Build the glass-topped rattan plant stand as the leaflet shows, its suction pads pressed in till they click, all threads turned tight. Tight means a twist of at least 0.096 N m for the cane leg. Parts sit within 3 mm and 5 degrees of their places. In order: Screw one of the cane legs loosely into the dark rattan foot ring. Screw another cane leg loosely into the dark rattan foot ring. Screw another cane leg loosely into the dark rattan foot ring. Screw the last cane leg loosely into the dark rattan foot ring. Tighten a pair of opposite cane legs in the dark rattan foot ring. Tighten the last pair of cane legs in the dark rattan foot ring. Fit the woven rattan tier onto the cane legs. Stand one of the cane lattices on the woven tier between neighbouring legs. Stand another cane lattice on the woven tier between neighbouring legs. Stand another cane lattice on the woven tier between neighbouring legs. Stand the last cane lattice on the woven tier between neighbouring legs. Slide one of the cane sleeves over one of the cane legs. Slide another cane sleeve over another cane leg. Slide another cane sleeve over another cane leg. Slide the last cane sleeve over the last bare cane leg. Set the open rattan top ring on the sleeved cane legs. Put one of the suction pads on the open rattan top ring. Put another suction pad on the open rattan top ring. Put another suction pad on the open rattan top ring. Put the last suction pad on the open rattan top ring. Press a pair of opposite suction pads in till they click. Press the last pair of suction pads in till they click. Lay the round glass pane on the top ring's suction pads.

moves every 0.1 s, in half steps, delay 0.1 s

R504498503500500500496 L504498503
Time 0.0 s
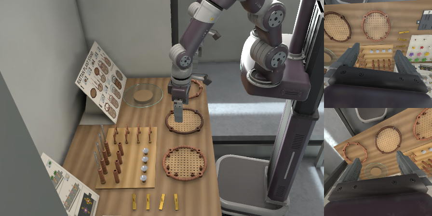C540 R525675538501600500475501403094e570568558 L503675453499600500474500403094e547567470

R508500511500502500500
R514500526500504500490
R528502555500508500500
R541502587500512500488
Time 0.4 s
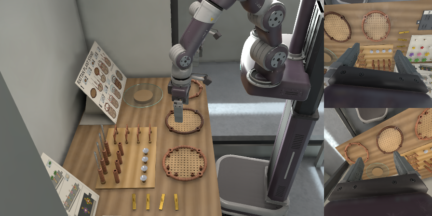C540 R526675541501600500473501404080e571567559 L503676453500600500474500403094e547567470

R553504614500514500500
R559506627500516500488
R562506631502518500500
R564506634502520500488
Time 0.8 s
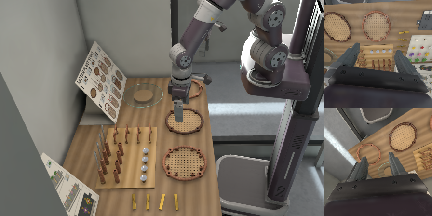C540 R537676564501600499463499407056e577563569 L503675453500600500474500403094e547567470

R562506631502518500500 L502498500
R562508631502518498490
R561506627504518499500
R558506620504518499496
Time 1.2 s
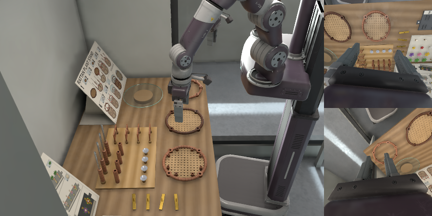C540 R550677591500600497451498413034e585561580 L503675453500600500474500403094e547567469

R548504597504514499500
R532504568504510499500
R518502537
R508500515
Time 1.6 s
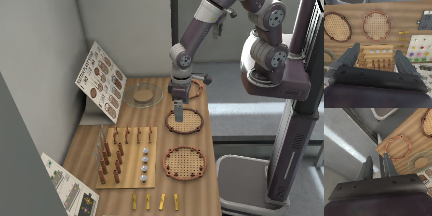C540 R558679608500600498443498418030e588561588 L503675453500600500474500403094e547567469

R503498505
hold
hold
hold
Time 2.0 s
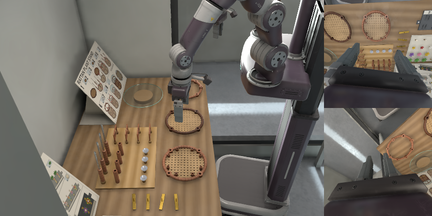C540 R558679609500600499443499418030e588561589 L503675453500600500474500403094e547567470

hold
R502498500
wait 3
B499503497
B497510490
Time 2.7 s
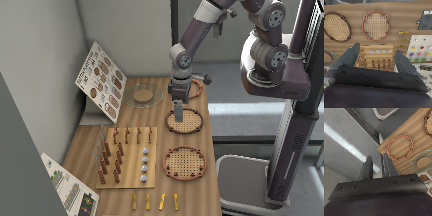C540 R558678609500600499443500418030e588561589 L503675453500600500474500403094e547567470

B495520479
R503496494 B493531468
B490540459
B488549451
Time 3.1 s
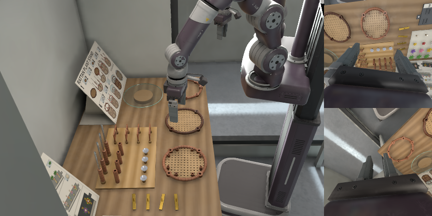C540 R564679603500600499437499422030e592561582 L498675452499600499468499405094e544567465

B487557443
B487562436
B486565432
B486569429
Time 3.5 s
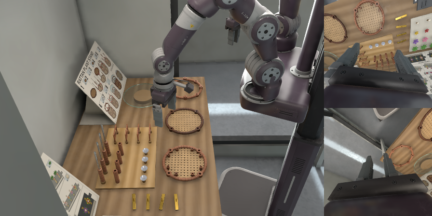C540 R577678585500600499425499434030e600561561 L486675447499600500452499412094e534567454

B486570429
B486569430
B486566433
B486562436
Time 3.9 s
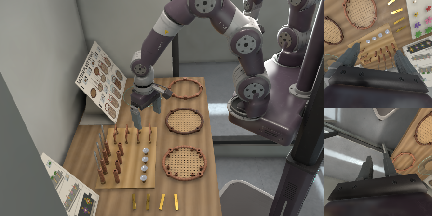C540 R587678559500600499412499452030e605561527 L468675444499600500434500425094e514567439

B487556443
B489548451
B491541459
B493530469
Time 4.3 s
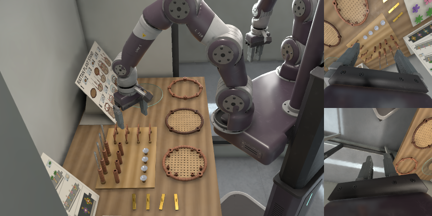C540 R591678540500600500406500466030e604561507 L456675445500600500423500436094e502567433

B495520478
B497509490
hold
hold
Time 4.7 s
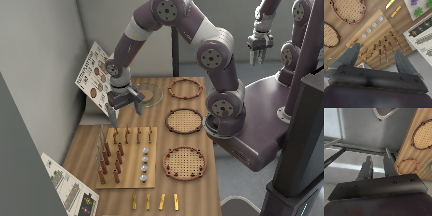C540 R592678536500600499405500469030e603561502 L453675446499600500421500439094e498567432

hold
hold
hold
hold
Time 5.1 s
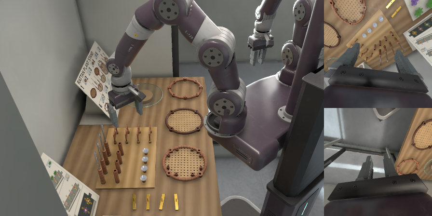C540 R592678536500600499405500469030e603561501 L453675446499600500421500439094e498567432

hold
hold
L495504505500492500496
L484512512500482500484
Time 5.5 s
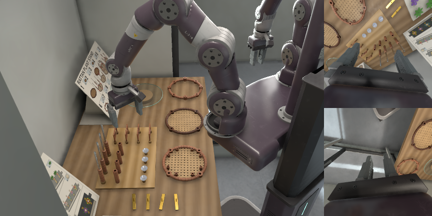C540 R592678536500600499405499469030e603561501 L453676446499600500422500437090e498567432

L466524523500466500500
L450534535500452500481
L434548548500434502500
L422556557502420502481
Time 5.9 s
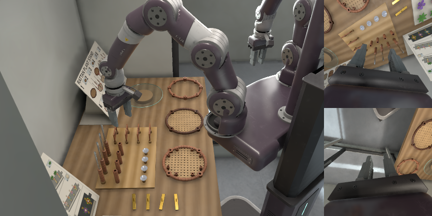C540 R592678536500600499405499469030e603561501 L445681452500600500441500419059e491572436

L416560560502414502500
L418558558502416502488
L427554553502426502500
L441542543501440504496
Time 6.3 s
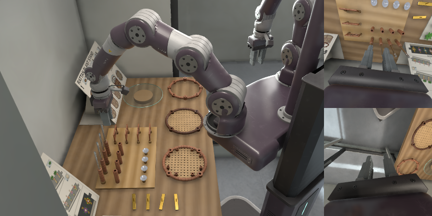C540 R592678536500600499405500469030e603561501 L428694464500600500497500400028e477588444

L459528530501456504500
L475516518501472504500
L489506508502488502500
hold
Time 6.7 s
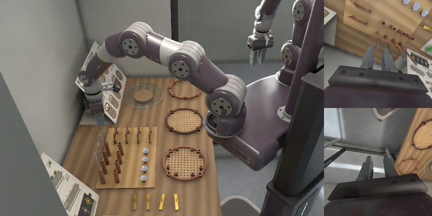C540 R592678536500600499405500469030e603561501 L420700470499600500525500403024e471599448

hold
hold
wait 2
L502494498
hold
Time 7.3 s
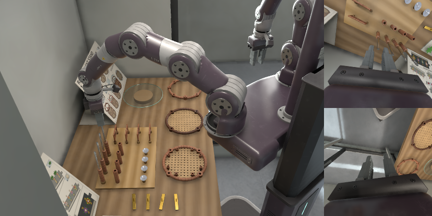C540 R592678536500600499405500469030e603561501 L420700470499600500525501403024e471599448

hold
hold
L502512498
L502526498
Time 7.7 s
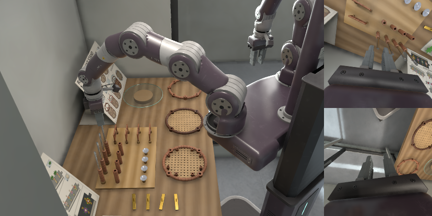C540 R592678536500600499405500469030e603561501 L420700470499600500525501403024e470600448

L502542498
L502552500
L502556500
L502554498
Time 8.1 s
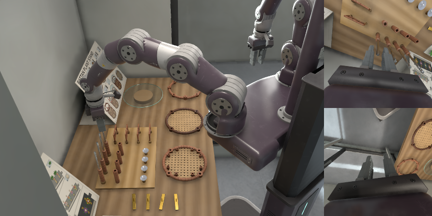C540 R592678536500600499405500469030e603561501 L420711470499600500525500403024e468607450

L502542498
L502530498
L502514500
L504504499500500500476
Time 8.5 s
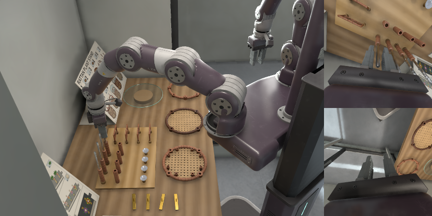C540 R592678536500600499405500469030e603561501 L420718470499600500525500403024e466612450

hold
L502496498
hold
L500494500
L502480500
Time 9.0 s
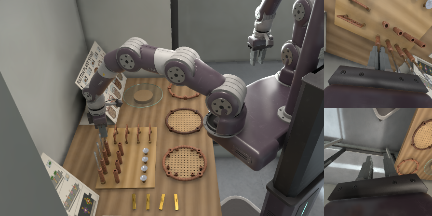C540 R592678536500600499405500469030e603561501 L420718470499600500525500403007e466612450

L504460501
L511430506500496500500
L524408514500492500500
L552410532498486500500
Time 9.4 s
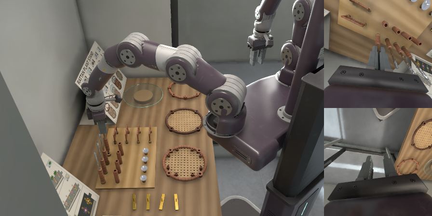C540 R592678536500600499405500469030e603561501 L421710471499600500526501403007e468606450

L577428551498478500500
L601458568500470498500
L616486577500466498500
L621502580500464498500
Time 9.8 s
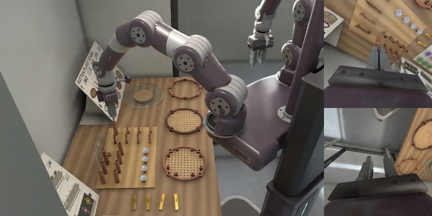C540 R592678536500600499405500469030e603561501 L438696482498600500543501410007e483590456

L621506580500464498500
L621506580502462498500
L623506580502462498500
L623508580500464498500
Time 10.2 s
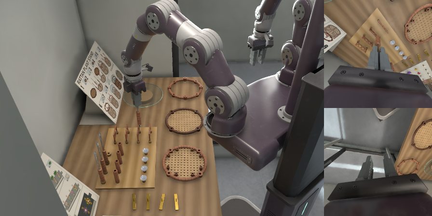C540 R592678536500600499405500469030e603561501 L462697499498600500565501424007e496587467

L621508580500464498500
L621506580502464498500
L621506580502462498500
L623508580502462498500
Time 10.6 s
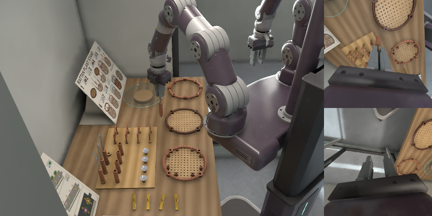C540 R592678536500600499405500469030e603561501 L487699515499600500582501443007e510588477

L623508580502464498500
L621506580502464500500
L617510577500464500500
L599528564500470498500
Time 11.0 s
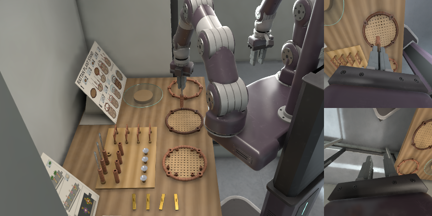C540 R592678536500600499405500469030e603561501 L513700531499600500594501467007e524594486

L573546548502478498500
L542552527502488498500
L517542511502494498500
L504524501
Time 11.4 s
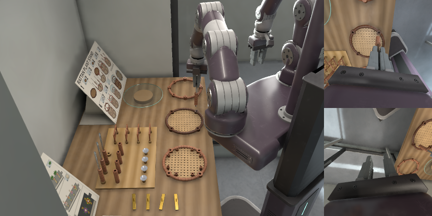C540 R592679536500600499405499469030e603561501 L526709540500600500598500479007e530603492

hold
hold
hold
hold
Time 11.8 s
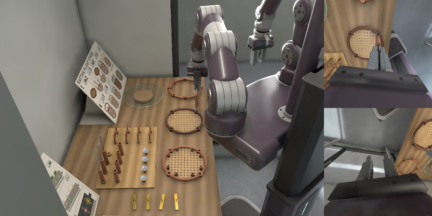C540 R592678536500600499405499469030e603561501 L526711540500600500598500480007e530604492

hold
L498500498
L497500495
hold
hold
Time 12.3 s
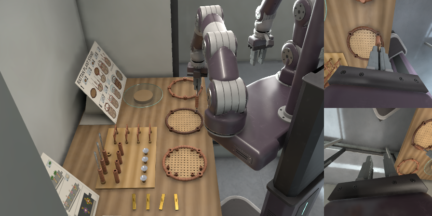C540 R592678536500600499405499469030e603561501 L526712540500600500598500480007e530604492

hold
L502508502
L503518507
L501524504
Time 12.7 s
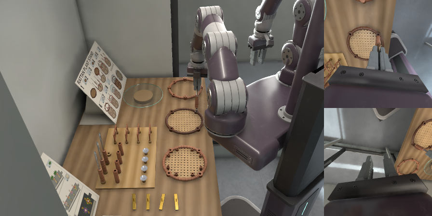C540 R592678536500600499405499469030e603561501 L526713541500600500598500480007e530605492

L500522502
L500522498
L500518498
L501510496
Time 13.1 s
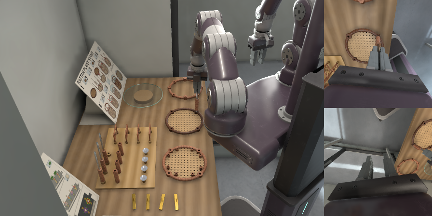C540 R592678536500600499405499469030e603561501 L526718541500600500598500480007e530610494

L501504496
hold
hold
L500504498500530500500
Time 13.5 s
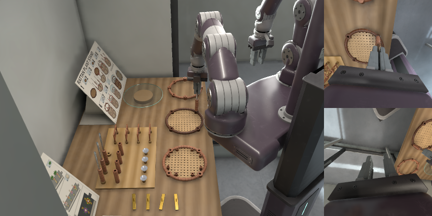C540 R592678536500600499405499469030e603561501 L526718541500600501598500480007e530610494

L500504498500562500500
L500504498500592500500
L500504498500610500500
L498504498500618500500
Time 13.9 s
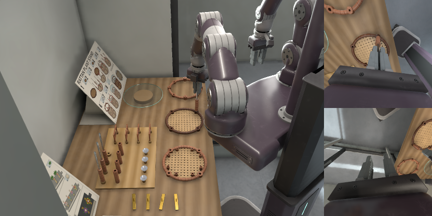C540 R592678536500600499405499469030e603561501 L526719541500600500571500429007e530610494

L498504498500622500500
L498504498500622500500
L498504498500622500500
L498504498500622500500
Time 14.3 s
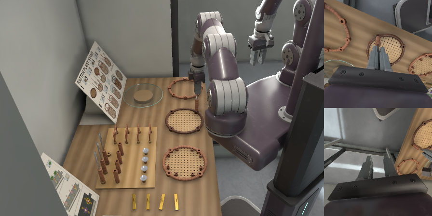C540 R592678536500600499405499469030e603561501 L526719541500600500492500400007e530611494

L498504498502622500500
L498504498502622500500
L500504498500622500500
L500504500500622500500
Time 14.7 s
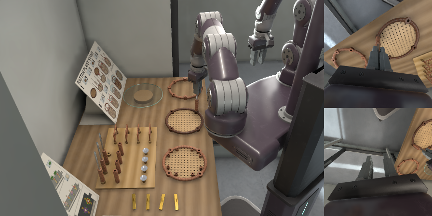C540 R592678536500600499405499469030e603561501 L526719541500600500419500442007e530611494

L500504500500622500500
L500504498502622500500
L500504498502622500500
L500504498502622500500
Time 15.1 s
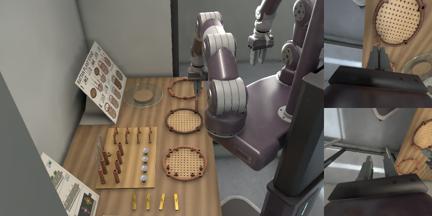C540 R592678536500600499405499469030e603561501 L526719541500600500403500525007e530611494

L500504500500620500500
L500504500500622500500
L500504498500622500500
L500504498502622498500
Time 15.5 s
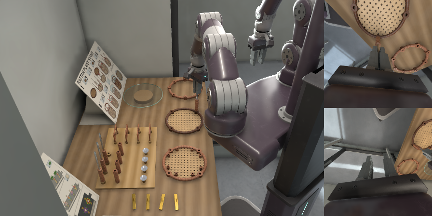C540 R592678536500600499405499469030e603561501 L526719541499600500446500584007e530611494

L500504498500622498500
L500504498500620500500
L500504498500624500500
L500504498500622500500
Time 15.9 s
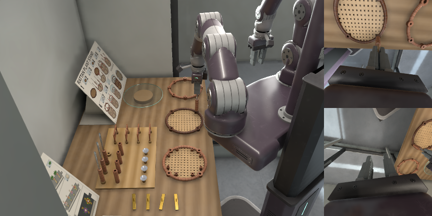C540 R592678536500600499405499469030e603561501 L526719541499600500530500595007e530611494

L500504498500618500500
L501504496500602500500
Re500500498 L501504496500580500517e499498506
L501504496500546500500
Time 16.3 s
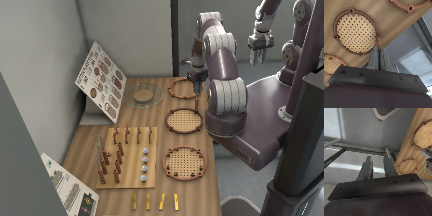C540 R592678536500600499405499469030e603561501 L526719541499600500588501547007e530611494

L500504498500518500500
hold
L499494496
L499482496
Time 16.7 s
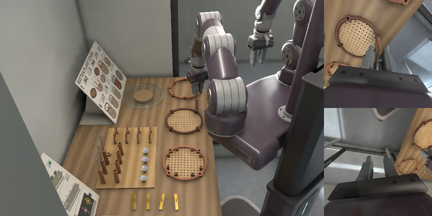C540 R592678536500600499405499469030e603561501 L526719541499600500594501535024e530610495

L500464498
L500436498
L499414496
L491408491500492500500
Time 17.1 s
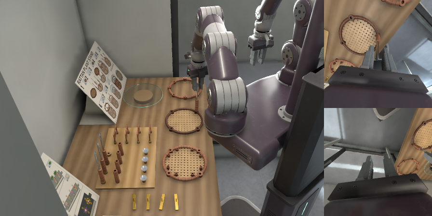C540 R592679536500600499405499469030e603561501 L526710541499600501594501535024e530605493

L481416481500478500500
L457440463498452500500
L434468445498428500500
L416486428498408500500
